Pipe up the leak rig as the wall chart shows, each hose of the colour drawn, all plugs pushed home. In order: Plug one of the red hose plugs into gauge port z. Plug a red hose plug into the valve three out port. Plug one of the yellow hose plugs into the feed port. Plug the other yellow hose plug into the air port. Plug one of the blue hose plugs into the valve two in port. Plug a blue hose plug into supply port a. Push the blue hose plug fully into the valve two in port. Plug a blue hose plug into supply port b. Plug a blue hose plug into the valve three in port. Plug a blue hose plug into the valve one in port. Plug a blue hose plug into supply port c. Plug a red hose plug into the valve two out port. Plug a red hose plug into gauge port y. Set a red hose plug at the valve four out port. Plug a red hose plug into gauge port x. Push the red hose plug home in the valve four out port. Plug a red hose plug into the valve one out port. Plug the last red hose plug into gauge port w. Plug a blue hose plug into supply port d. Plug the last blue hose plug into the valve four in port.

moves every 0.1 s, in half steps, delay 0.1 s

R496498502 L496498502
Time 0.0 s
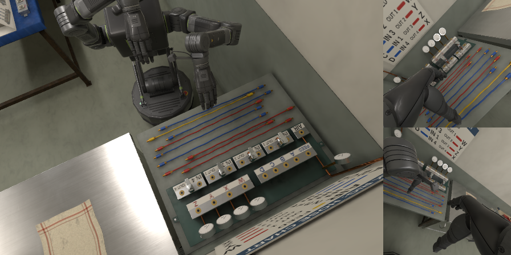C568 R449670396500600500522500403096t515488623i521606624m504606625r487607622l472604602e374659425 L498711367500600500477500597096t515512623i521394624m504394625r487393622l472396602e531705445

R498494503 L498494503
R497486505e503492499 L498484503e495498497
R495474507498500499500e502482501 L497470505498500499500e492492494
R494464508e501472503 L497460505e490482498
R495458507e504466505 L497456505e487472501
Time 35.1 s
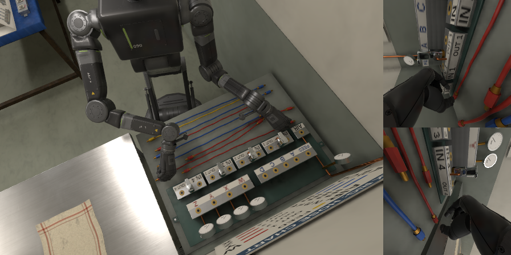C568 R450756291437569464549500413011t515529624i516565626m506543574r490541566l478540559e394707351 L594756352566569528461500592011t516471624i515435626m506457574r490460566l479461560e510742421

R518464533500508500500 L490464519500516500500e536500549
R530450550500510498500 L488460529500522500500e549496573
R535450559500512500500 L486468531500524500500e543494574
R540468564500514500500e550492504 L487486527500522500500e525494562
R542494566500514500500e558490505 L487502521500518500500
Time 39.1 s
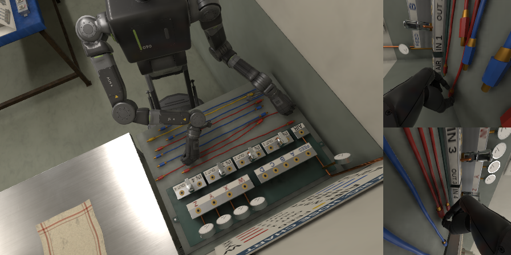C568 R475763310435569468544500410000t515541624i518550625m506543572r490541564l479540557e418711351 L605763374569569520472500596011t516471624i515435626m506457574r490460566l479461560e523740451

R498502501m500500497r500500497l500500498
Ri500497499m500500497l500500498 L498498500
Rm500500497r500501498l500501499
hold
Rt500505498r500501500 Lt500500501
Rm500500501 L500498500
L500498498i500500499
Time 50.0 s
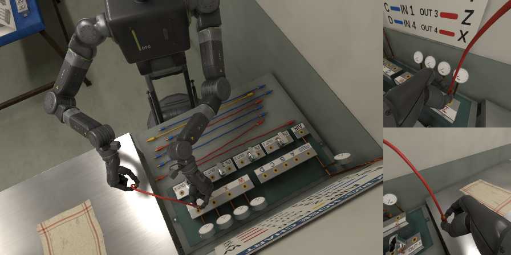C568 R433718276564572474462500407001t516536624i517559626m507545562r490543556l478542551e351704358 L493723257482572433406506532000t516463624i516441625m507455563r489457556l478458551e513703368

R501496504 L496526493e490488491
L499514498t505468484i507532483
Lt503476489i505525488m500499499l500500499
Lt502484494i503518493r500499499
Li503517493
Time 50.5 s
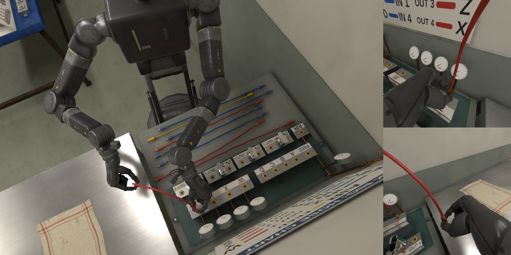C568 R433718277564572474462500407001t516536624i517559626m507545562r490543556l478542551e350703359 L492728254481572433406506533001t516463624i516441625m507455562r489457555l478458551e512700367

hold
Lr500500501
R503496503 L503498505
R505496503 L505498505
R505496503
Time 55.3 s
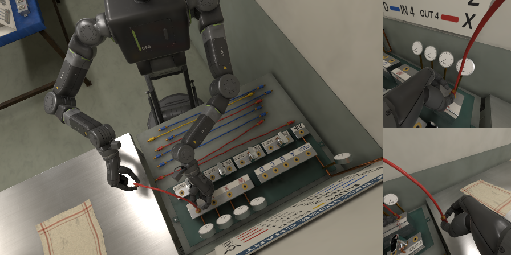C568 R434718277564572474462500407001t516536624i517559626m507545562r490543556l478542551e351704358 L495731259479572434406502533007t519467623i515435625m507455563r490457557l478458551e523696366

R560496523498502500500 L524476570m500500504r500502505l501502505e565508528
R586494529 L528486583500500500500m500500502r500500502e567514537
R597496533498502500500 L531488594m500500502r500500503l501501504e571518546
R604494537498502500500 L534486599r500500502l500500502e570514550
R604494539498504500500 L535486601m499500502e568512551
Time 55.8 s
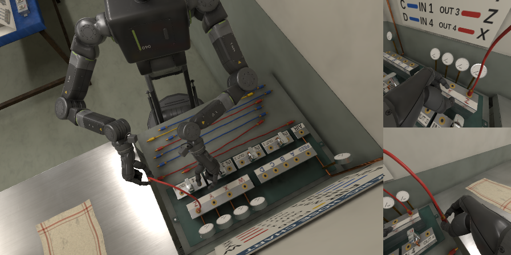C568 R450718282564572473461499408001t516536624i517559626m507545562r490543556l478542551e362709354 L501724279479572434405502532013t516472624i515433625m507456570r490459564l479461558e541698375

R602492537 L538488600t499500500m499500502r500500501e565508555
R602496537498502501500 L543494597m500500502e564506560
R603496535498502501500 L548500594501498502500m500500502e563502564
R605500533498504500500 L552504593501496502500m500500502e561500570
R603508525 L555508589e558496576
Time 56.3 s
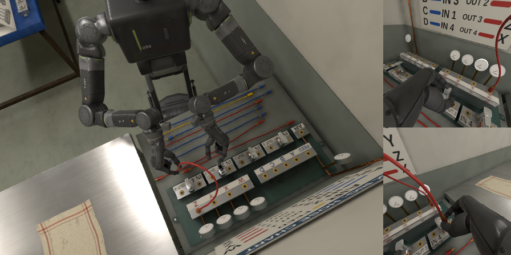C568 R477717291563571470459497409001t516536624i517559626m507545562r490543556l478542551e386714349 L511722304479572434405502532013t515473624i516433625m506457573r490460566l478461559e559700391

R602516512498502500500 L557508588500496500500e559492582
R590538493 L559510588500496500500e558484586
R577556479t504521492i503479491 L556510585501496502500e553478587
R553566478t505524490i504475489 L547508571e543474578
R530568485t505528488i503472486 L534504555500498500500e533476561
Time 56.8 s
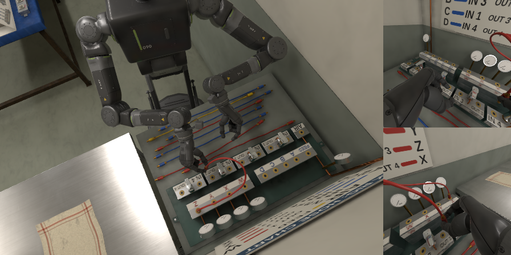C568 R502724292563571468458497410001t516536624i518559626m507545562r490543556l478542551e409714350 L527725327480572433404500529013t515473624i516433625m506457574r490460566l478461559e574697412

R513572491t505531485i503469483 L515500530500498500500
R506574493t505535483i507467482 L503500513
R505564497t505536482i508466481
R502546499
R500524500t503529486i506472486
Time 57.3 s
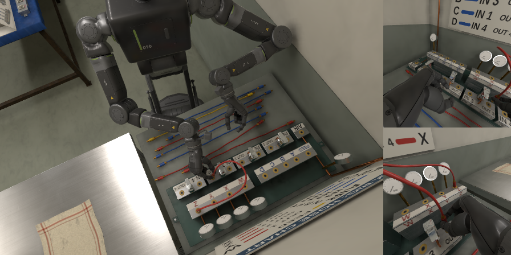C568 R508743290563571468458497409000t517536624i516558625m507545562r490543556l478542551e414718355 L531726334481572433404500528013t515473624i516433625m506457574r490460566l478461559e578694421

Rt502521491i504479491m500501499r500501499l500500499
R498498501t501517494i503484494
Rt500517494
R498498501m500500501
hold
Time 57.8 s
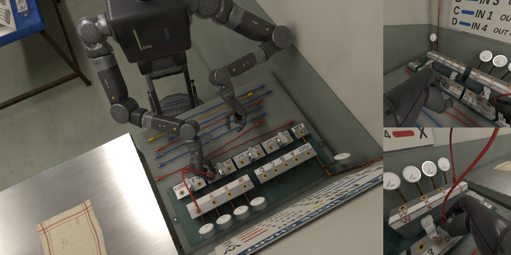C568 R508746289563571468458497409002t518535624i516558625m507546562r490544555l478542550e414719356 L532726334481572433404500527013t515473624i516433625m506457574r490460566l478461559e578694421

R496498501 L496498499
L494498499
hold
R496496501
hold
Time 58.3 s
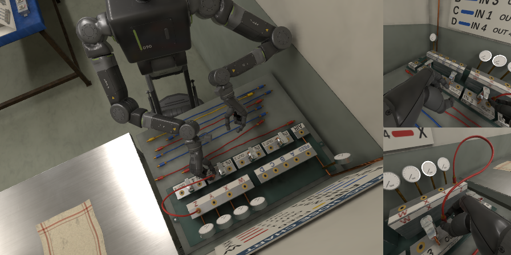C568 R508746289563571468458497409002t518535624i516558625m507545562r490544555l478542550e414719356 L531726334481572433404500527013t515473624i516433625m506457574r490460566l478461559e577695420

hold
hold
Rt499517494i503483493r500500501l501500501
hold
hold
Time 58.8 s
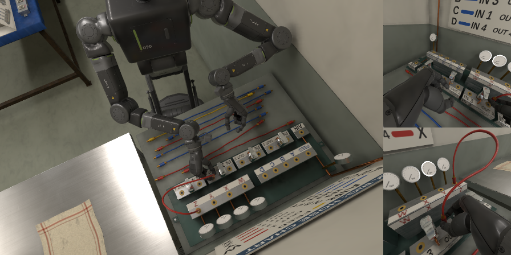C568 R507746289563571468458497410002t518535624i517558625m507545562r490544555l478542550e414719356 L531726334481572433404500527013t515473624i516433625m506457574r490460566l478461559e577695420

hold
hold
hold
hold
hold
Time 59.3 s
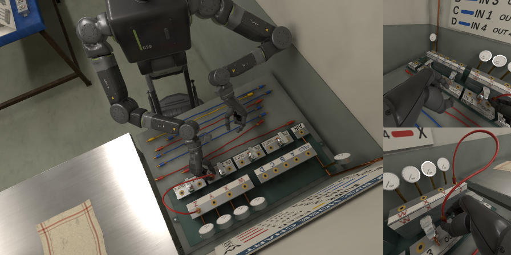C568 R507746289563571468458497410002t517535624i518559625m507546563r490544556l478542551e414719356 L531726334481572433404500527013t515473624i516433625m506457574r490460566l478461559e577695420

R495506503500500502500e499496498
R493512504499500504500
R493512502
R495508503
R497504503
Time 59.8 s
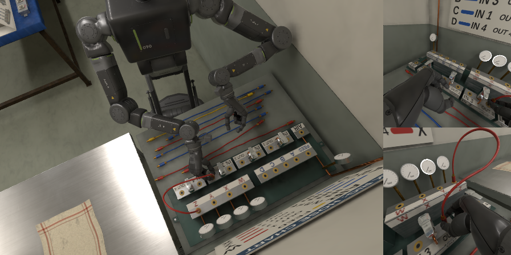C568 R507749290562572468458496410002t516535624i518559625m507546563r490544556l478542551e414719356 L531726334481572433404500527013t515473624i516433625m506457574r490460566l478461559e577694420

R498506501
R498508501
R498508501
R498512501t501519493i502481492
R498514501t501523491i502477490
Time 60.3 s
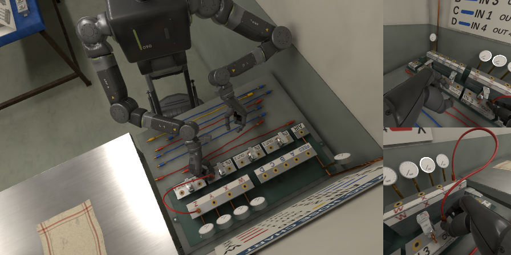C568 R507750290562572468458496410002t517535624i518559625m507546563r490544556l478542551e414719356 L531726334481572433404500527013t515473624i516433625m506457574r490460566l478461559e577694420

Rt501526489i502474488
Rt501529487i502471485
Rt503532484i504468482
Rt504535482i506465480
hold
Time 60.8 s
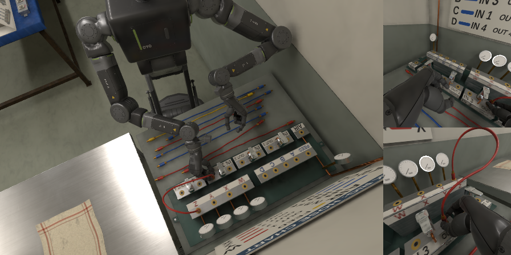C568 R507751290562571467458495410001t517536624i517558625m507546563r490544556l478542551e414720357 L531726334481572433404500527013t515473624i516433625m506457574r490460566l478461559e577694420

Rt503535482
hold
hold
R499512504
R499520504t503537480i508463478
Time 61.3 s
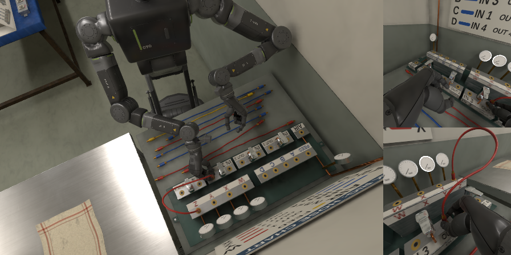C568 R507751290562571467458495410000t517537624i516558625m507546563r490544556l478542551e414720357 L531726334481572433404500527013t515473624i516433625m506457574r490460566l478461559e577694420

R499528506i508462477
R496534507t503537480
R498538508t503538479
R499534506
R498532508
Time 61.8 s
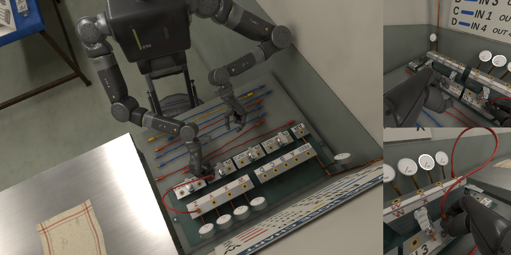C568 R507754290563570466458494410000t519538623i516560625m507546563r490544556l478542551e414721358 L531725334481572433404500527013t515473624i516433625m506457574r490460566l478461559e577694420

hold
R498518501
R497508497
R497508497
R499508498
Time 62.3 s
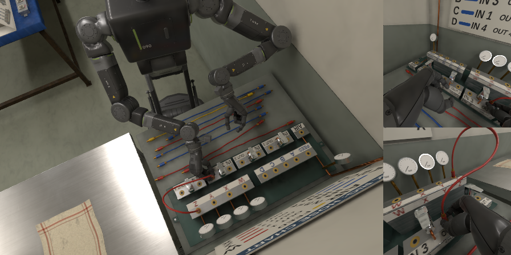C568 R507754290562571467458495409000t519539623i516561626m507546563r490544556l478542551e414721358 L531726334481572433404500527013t515473624i516433625m506457574r490460566l478461559e577694420

hold
hold
R497502497t501528486i506468484e499494494
R496498499t500510496i502488496
R496496499t500499500i500501500
R496494501i500502500
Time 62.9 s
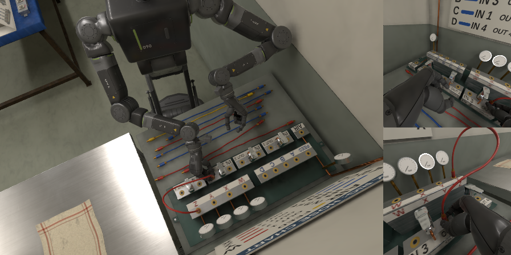C568 R507753290562572468458495409000t519538623i516561626m507546563r490544556l478542551e414720357 L531726334481572433404500527013t515473624i516433625m506457574r490460566l478461559e577694420

R489488504t500499500i500502500
R479476509t500499500i500502500
R465458518t500494500i500505500m500500502r500499501l500499501
R453446526t498492500i499503500m500498506r500500503l500500503
R444454530t497493501m500498507r500499504l500499504e444504495
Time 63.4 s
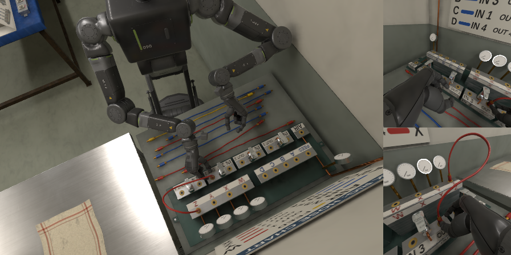C568 R502747293562572468458496410008t519533624i516566626m507545564r490543557l478542551e410721357 L531726334481572433404500527013t515473624i516433625m506457574r490460566l478461559e577694420

R443466532m500498505r500496505l501497504
R445474532m500499504r500498506l501498505
R448476529t499499500m499499503
R467486519m499500502r500501503
Rm500500502r500500502l500500502
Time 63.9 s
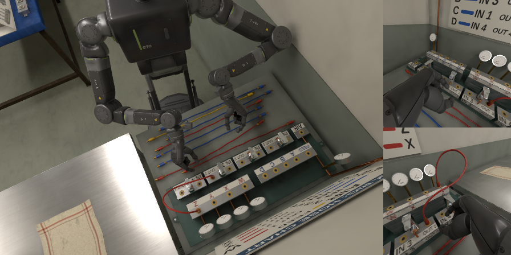C568 R488739300562572468457496410012t516527625i515567626m506542572r490541564l479539558e395723357 L531726334481572433404500527013t515473624i516433625m506457574r490460566l478461559e577694420

Rm500501502
hold
hold
Rm500501501
Le497514505
Le488536516
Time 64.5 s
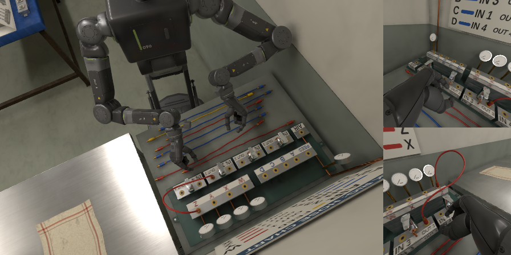C568 R488739300562572468458496410013t515527625i515567626m506543574r490541566l479539560e394723358 L531726334481572433404500527013t515473624i516433625m506457574r490460566l478461559e577694420

Le478552524
R498496501 Le471558526
Le467562527
L496498501e461564526
Le455566524
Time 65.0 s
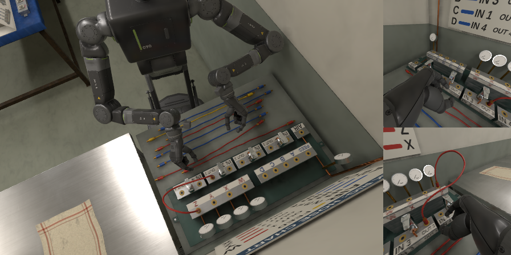C568 R488739300562572468458496410013t515527625i515567626m506544574r490541566l479539560e394723358 L531726334481572434404500528013t515473624i516433625m506457574r490460566l478461559e572707426

Le447566524
Le441568525
Le433566523
Le425564519
Le418560517
